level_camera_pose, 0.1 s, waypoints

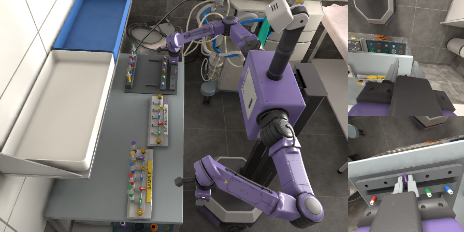R 40 1123 1262, 0 100 0, -3 0 -100, 14. L 137 997 424, 0 100 0, -12 0 -99, 38. Camera 1159, 3 78 63, 100 -4 0
R510781565500600500497500400014 L534749356500600500488500401038

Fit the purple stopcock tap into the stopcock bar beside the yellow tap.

R510776565500600500497500400011
